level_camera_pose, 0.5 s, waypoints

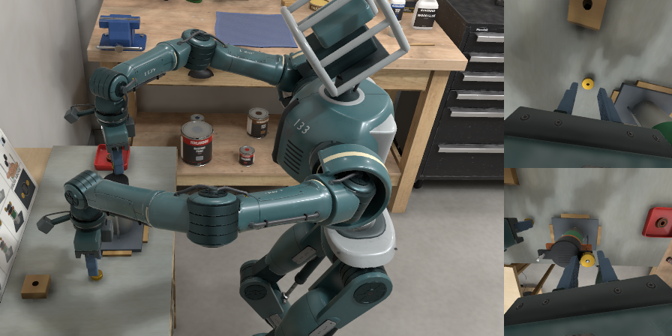R -255 801 1015, 1 100 1, -34 0 94, 34. L -276 925 821, -1 100 0, -9 0 100, 38. Base. Camera 988, 4 61 79, 100 -7 0
R436700504501600501466500594034 L431731455499600500491500600038 B500500500

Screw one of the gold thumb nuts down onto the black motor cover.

R436700504500600501400500502034
